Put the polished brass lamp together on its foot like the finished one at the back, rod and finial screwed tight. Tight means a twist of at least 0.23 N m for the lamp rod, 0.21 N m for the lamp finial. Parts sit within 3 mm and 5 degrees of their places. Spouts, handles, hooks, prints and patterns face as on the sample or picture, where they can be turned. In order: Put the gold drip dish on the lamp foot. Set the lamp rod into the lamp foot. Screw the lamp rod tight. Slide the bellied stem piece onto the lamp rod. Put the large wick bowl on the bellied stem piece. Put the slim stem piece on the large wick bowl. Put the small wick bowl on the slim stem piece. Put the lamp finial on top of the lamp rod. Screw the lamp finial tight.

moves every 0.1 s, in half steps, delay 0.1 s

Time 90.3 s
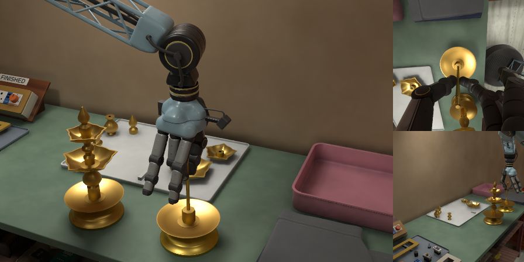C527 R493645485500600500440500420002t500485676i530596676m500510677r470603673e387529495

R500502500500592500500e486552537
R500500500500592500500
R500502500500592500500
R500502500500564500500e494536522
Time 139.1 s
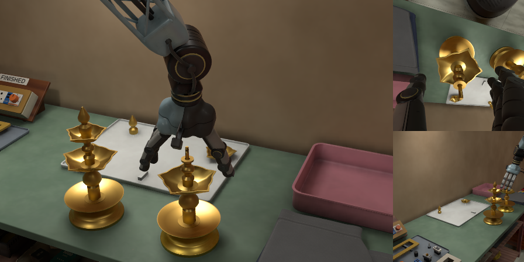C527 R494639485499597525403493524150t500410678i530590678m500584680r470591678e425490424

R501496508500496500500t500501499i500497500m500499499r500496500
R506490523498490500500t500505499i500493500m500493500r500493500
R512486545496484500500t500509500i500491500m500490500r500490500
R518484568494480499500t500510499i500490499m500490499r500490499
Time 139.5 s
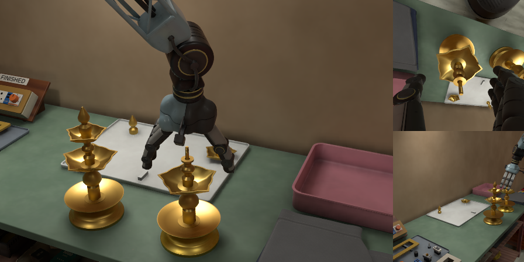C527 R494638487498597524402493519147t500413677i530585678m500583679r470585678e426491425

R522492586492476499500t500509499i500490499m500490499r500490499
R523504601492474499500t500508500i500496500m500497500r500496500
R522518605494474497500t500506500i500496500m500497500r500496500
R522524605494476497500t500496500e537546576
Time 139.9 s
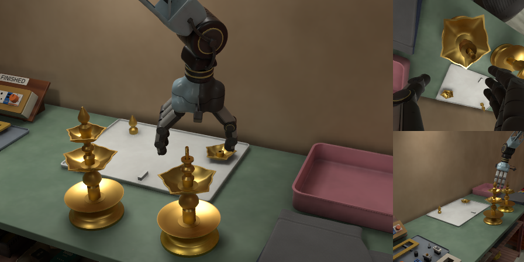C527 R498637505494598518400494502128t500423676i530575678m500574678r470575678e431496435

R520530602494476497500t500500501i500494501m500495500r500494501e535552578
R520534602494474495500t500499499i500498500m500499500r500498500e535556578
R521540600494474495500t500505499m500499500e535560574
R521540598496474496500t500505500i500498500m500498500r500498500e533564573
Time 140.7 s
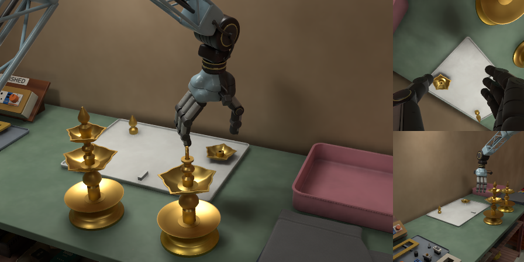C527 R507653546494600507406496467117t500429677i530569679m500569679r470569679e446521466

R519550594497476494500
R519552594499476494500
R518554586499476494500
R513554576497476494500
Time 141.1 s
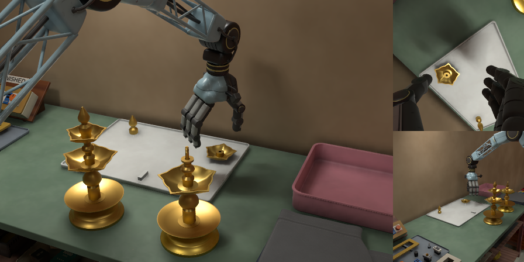C527 R511663566496600502413498451120t500427676i530571678m500570678r470571678e451539480

R509550555497478494500
R507544531499484494500
R503530512500490496500e496522516
Re495504506
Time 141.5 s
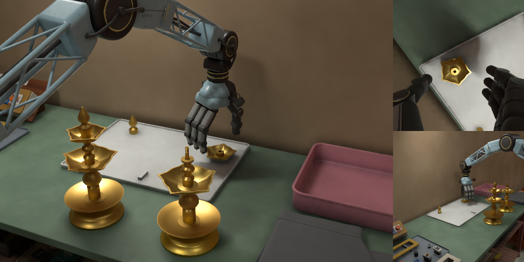C527 R512673576499600499421499439120t500427676i530571678m500570678r470571678e453555489

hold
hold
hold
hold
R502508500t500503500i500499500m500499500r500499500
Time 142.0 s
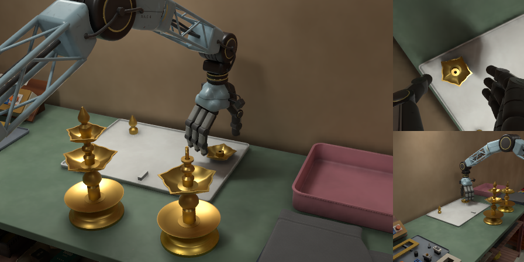C527 R512674576500600499421500438121t500427676i530571678m500570678r470571678e452556490

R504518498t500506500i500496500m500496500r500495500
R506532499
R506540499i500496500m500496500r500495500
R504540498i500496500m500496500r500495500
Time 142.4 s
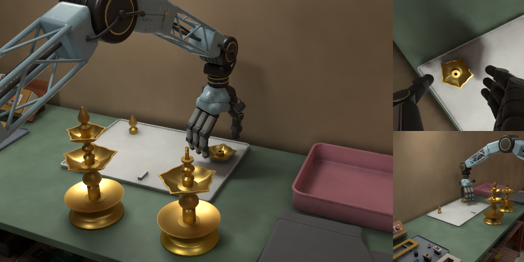C527 R513677576500600499421500438113t500431676i530568678m500568678r470567678e453558491

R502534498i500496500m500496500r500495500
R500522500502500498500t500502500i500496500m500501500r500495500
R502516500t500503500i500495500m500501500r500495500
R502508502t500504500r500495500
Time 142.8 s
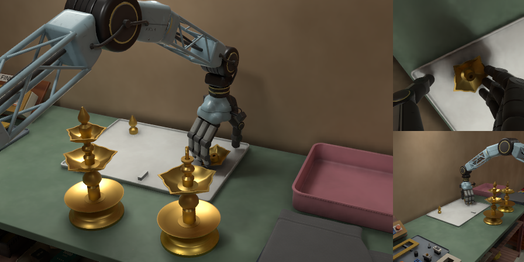C527 R513684575500600499421499438110t500432676i530566678m500566678r470562678e455562492

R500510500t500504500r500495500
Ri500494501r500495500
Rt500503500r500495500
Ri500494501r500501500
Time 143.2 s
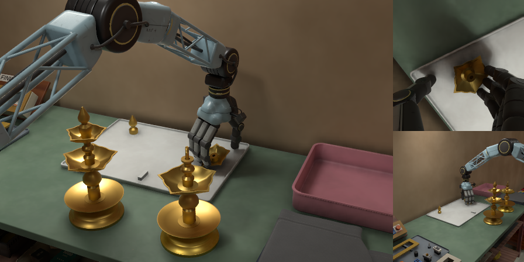C527 R513684575500600499421499438107t500436676i530565677m500567678r470557678e455562492

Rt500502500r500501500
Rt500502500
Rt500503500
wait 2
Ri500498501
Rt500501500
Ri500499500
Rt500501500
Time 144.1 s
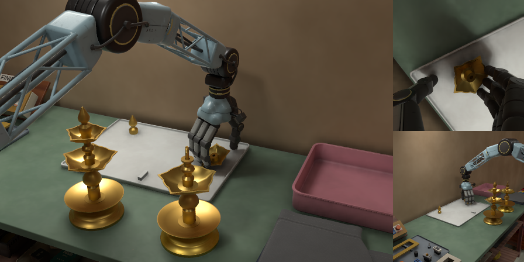C527 R513684575499600499421499438103t500440676i530566678m500567678r470557678e455563492

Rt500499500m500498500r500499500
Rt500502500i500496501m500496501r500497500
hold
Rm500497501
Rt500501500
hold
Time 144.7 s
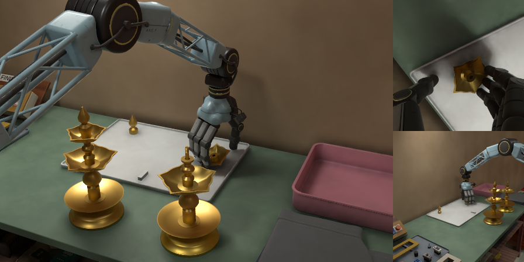C527 R513684575499600499421499438100t500442676i530566677m500565678r470556678e455563492

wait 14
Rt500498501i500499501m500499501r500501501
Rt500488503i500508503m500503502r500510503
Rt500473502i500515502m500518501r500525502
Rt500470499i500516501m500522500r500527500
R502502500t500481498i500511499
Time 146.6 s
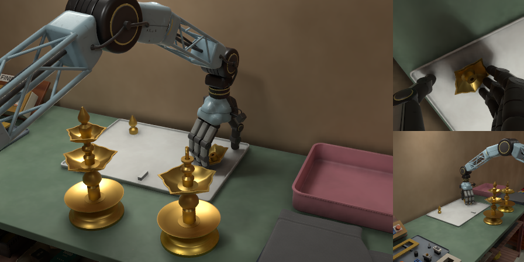C527 R513684576500600499421499438119t500430679i530575680m500572679r470568681e455563492

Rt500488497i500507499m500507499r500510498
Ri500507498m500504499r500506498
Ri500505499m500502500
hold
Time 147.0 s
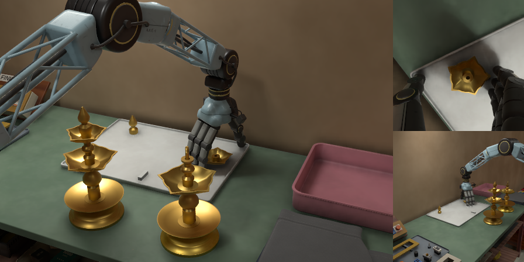C527 R514685576500600500421500438152t500409676i530587679m500589678r470588679e455562492

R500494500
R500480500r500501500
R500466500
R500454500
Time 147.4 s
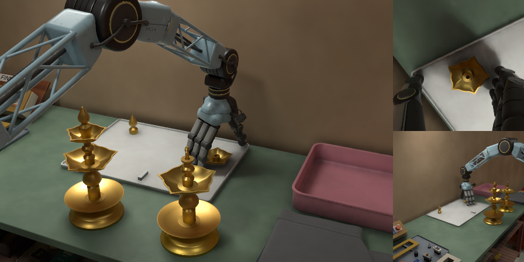C527 R514683576501600500421501438152t500407676i530590678m500591678r470590678e454561491

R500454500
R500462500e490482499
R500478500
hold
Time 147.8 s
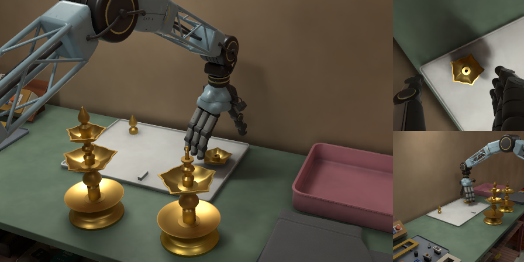C527 R514674576501600500421501438152t500407676i530590678m500591678r470591678e452556490

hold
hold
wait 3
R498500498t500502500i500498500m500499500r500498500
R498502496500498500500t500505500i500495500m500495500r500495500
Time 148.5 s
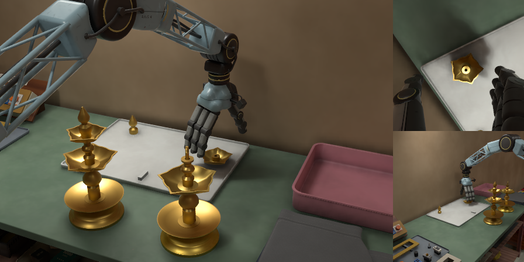C527 R513674576501600500421501438152t500408676i530590678m500590678r470590678e452556490

R497504494500496500500t500505500i500495500r500495500
R497506492500496500500t500505500i500495500m500496500r500496500
R495506489500496500500t500504500i500495500m500496500r500496500
R493508489500496500500t500504500i500495500r500496500
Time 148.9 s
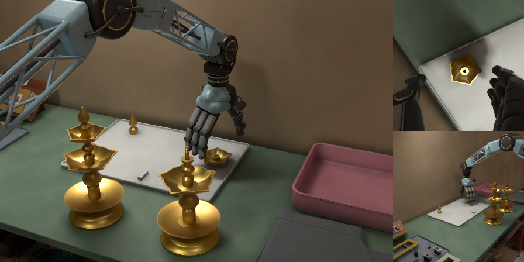C527 R513675574501600500423501437148t500414676i530583678m500585679r470584678e453555490

R495508489500496500500t500503500i500496500m500497500r500496500
R495510489498496500500t500503500i500496500m500497500r500496500
R495512489498496500500t500503500i500496500m500497500r500496500
R493512489500496500500t500503500i500496500m500497500r500496500e511496491
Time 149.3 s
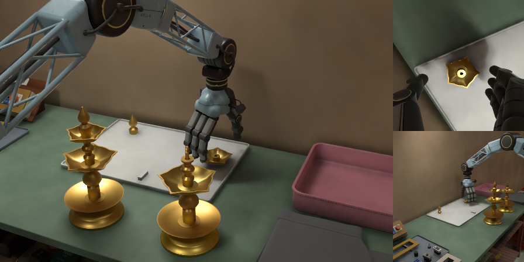C527 R512676572501600500425500434139t500418676i530577678m500580679r470578679e452554489

R495512489500496500500t500503500i500496500m500497500r500496500e515498487
R497512490500496500500t500503499i500496499m500497499r500496499e517500488
R497512494500496502500t500503499i500496499m500497499r500497499e513502491
R497512494500496502500t500503500i500495500m500497500r500496500e513502491
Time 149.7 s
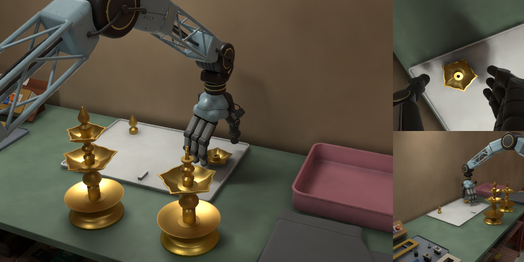C527 R511679570500600500427500432130t500422676i530571678m500575678r470572678e455553486

R497514494500496500500t500504500i500494500m500496500r500495500e515504491
R496516496500496500500t500504500i500494500m500495500r500494500e515506491
R498514498500496500500t500504500i500494500r500495500
R500514498500496500500t500504500i500494500m500496500r500495500
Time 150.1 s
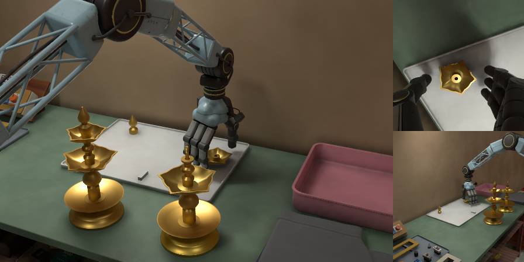C527 R510682569500600499429500430121t500426676i530565678m500570678r470567678e458554485

R500512500500496500500t500504500i500494500m500495500r500495500
R500510500500496500500t500504500i500494500m500495500r500495500e513508493
Rt500505500i500494500m500495500r500495500e515506489
R500502498500498500500t500505500i500494500m500495500r500495500
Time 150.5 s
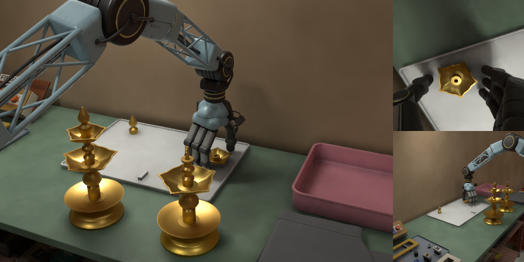C527 R510684569500600499431500428112t500430676i530558678m500566678r470562678e459556485

Rt500505500i500494500m500495500r500495500
Rt500505500i500494500m500495500r500495500
R500500500t500505500i500494500m500495500r500495500
Rt500505500i500495500m500495500r500495500
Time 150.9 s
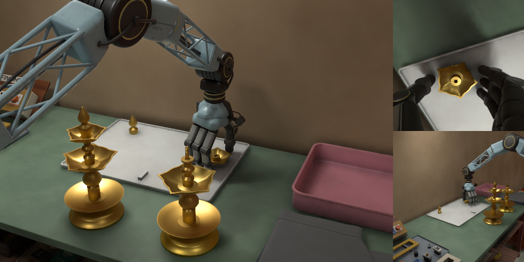C527 R510685569500600499431500428101t500435676i530551678m500560678r470556678e460556484

Rt500505500i500495500m500495500r500495500
Rt500506500i500495500m500495500r500495500
Rt500505500i500495500m500495500r500495500
Rt500505500i500495500m500495500r500495500
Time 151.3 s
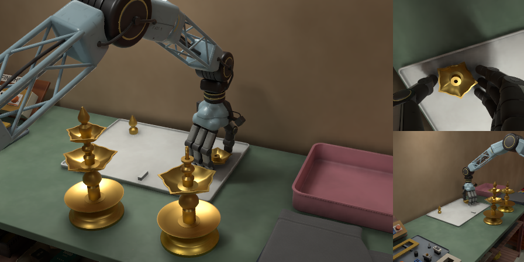C527 R510685569500600499431500428089t500441676i530545678m500554678r470549678e460556484

Rt500499500i500495500m500501500r500495500
Rt500499500i500495500m500501500r500495500
Ri500495500r500495500
Ri500495500r500495500
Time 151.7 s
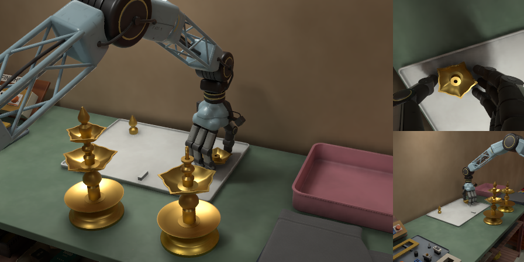C527 R510685569500600499431500428090t500441676i530539678m500554678r470544678e460556484

Ri500496500r500495500
Ri500496500r500495500
Ri500496500r500495500
Ri500496500r500495500
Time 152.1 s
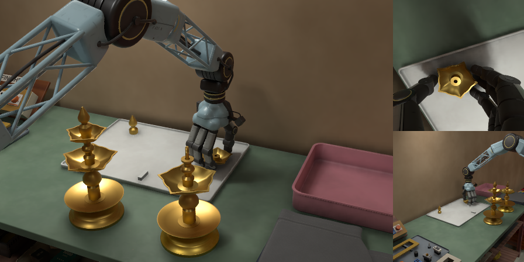C527 R510685569500600499431500428090t500441676i530535678m500554678r470539678e460556484

Ri500496500r500495500
Ri500496500r500495500
Ri500496500r500495500
Ri500501500r500495500
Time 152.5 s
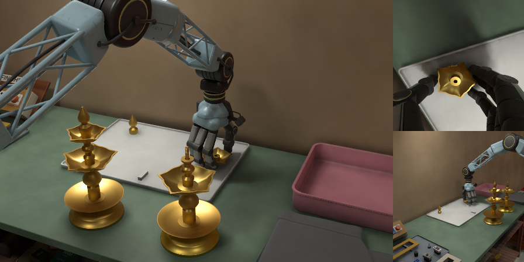C527 R510685569500600499431500428090t500441676i530531678m500554678r470533678e460556484

Rr500495500
Rt500504500i500498500m500498500r500499500
Rt500511500i500495499m500495500r500497499
Rt500517499i500492498m500492500r500495498
Rt500516499r500493498
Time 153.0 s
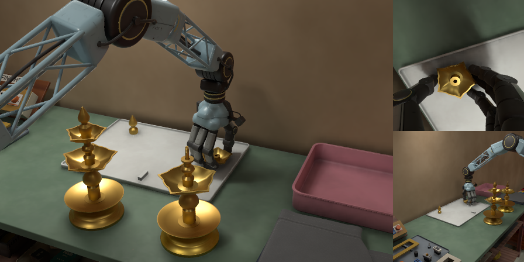C527 R510685569500600499431500428087t500443676i530530678m500553678r470531678e460556484

Rt500516499i500491498m500491500r500491498
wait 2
R500488500r500491498
R500476498
R499454490500506500500
R496436480500514500500
